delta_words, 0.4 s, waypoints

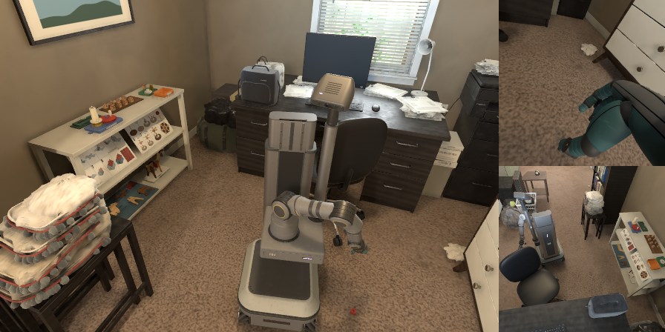R 566 1261 1055, -14 95 28, 98 9 17, 31, tips 13 10 104, 13 69 105, 5 37 63. Base. Camera 1644, 0 56 83, 100 0 0

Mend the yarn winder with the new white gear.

R down 112 open 1t500500500i500500500m500500500 B500500500
